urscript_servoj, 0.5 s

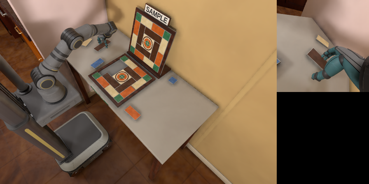R joints 6 49 20 70 23 65 -99, 539 152 54, -1 -3 -100, -10 99 -2, 58, tips 13 4 105, 18 75 105, 3 75 105. Torso joints 505. Base. Camera 25 -777 960, 38 40 -83, 73 -68 1
servoj([0.1117, 0.8595, 0.3506, 1.2165, 0.3988, 1.1272, -1.7276])
rq_move(70)
set_thumb([0.013, 0.004, 0.105])
set_index([0.018, 0.075, 0.105])
set_middle([0.003, 0.075, 0.105])
set_torso([0.505])
set_base([0.000, 0.000, 0.0000])

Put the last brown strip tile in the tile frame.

servoj([0.0214, 0.9804, 0.3588, 1.0598, 0.3872, 1.1225, -1.6768])
set_thumb([0.013, 0.003, 0.105])
set_middle([0.003, 0.074, 0.105])
